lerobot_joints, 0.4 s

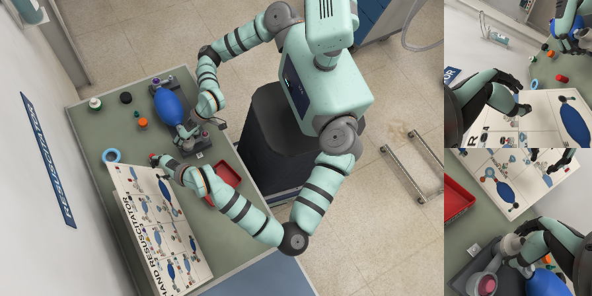R joints 53 21 -46 113 62 -120 93, 467 5 84, 1 0 -100, 96 28 1, 51, tips 13 7 104, 20 70 105, 6 71 106. L joints 62 58 -42 104 85 -56 1, 585 127 192, 42 -9 -90, -41 87 -28, 35, tips 13 -16 105, 20 -63 105, 5 -63 105. Torso joints 235. Base. Camera 576 465 1156, -19 -34 -92, -95 30 8
{"right_j1.pos": 53.5, "right_j2.pos": 21.1, "right_j3.pos": -46.1, "right_j4.pos": 112.7, "right_j5.pos": 62.2, "right_j6.pos": -119.5, "right_j7.pos": 92.8, "right_grip.pos": 63, "right_thumb_x.pos": 13.2, "right_thumb_y.pos": 6.8, "right_thumb_z.pos": 104.4, "right_index_x.pos": 20.5, "right_index_y.pos": 70.2, "right_index_z.pos": 105.3, "right_middle_x.pos": 5.6, "right_middle_y.pos": 70.9, "right_middle_z.pos": 105.6, "left_j1.pos": 62.0, "left_j2.pos": 57.5, "left_j3.pos": -41.7, "left_j4.pos": 103.8, "left_j5.pos": 85.0, "left_j6.pos": -55.8, "left_j7.pos": 1.2, "left_grip.pos": 43, "left_thumb_x.pos": 12.8, "left_thumb_y.pos": -15.8, "left_thumb_z.pos": 104.6, "left_index_x.pos": 19.7, "left_index_y.pos": -62.8, "left_index_z.pos": 105.4, "left_middle_x.pos": 5.4, "left_middle_y.pos": -63.2, "left_middle_z.pos": 105.3, "t1.pos": 235.3, "forward.pos": 0.0, "left.pos": 0.0, "turn_left.pos": 0.0}

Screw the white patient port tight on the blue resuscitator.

{"right_j1.pos": 55.3, "right_j2.pos": 30.1, "right_j3.pos": -42.0, "right_j4.pos": 104.7, "right_j5.pos": 84.9, "right_j6.pos": -88.6, "right_j7.pos": 25.1, "right_grip.pos": 74, "right_thumb_x.pos": 13.2, "right_thumb_y.pos": 2.8, "right_thumb_z.pos": 104.4, "right_index_x.pos": 20.5, "right_index_y.pos": 75.2, "right_index_z.pos": 105.2, "right_middle_x.pos": 5.7, "right_middle_y.pos": 74.8, "right_middle_z.pos": 105.7, "left_j1.pos": 61.8, "left_j2.pos": 57.5, "left_j3.pos": -41.7, "left_j4.pos": 103.8, "left_j5.pos": 84.9, "left_j6.pos": -55.7, "left_j7.pos": 1.1, "left_grip.pos": 43, "left_thumb_x.pos": 12.8, "left_thumb_y.pos": -15.6, "left_thumb_z.pos": 104.6, "left_index_x.pos": 20.2, "left_index_y.pos": -63.0, "left_index_z.pos": 105.5, "left_middle_x.pos": 5.4, "left_middle_y.pos": -62.7, "left_middle_z.pos": 105.3, "t1.pos": 236.3, "forward.pos": 0.1, "left.pos": 0.0, "turn_left.pos": 0.0}
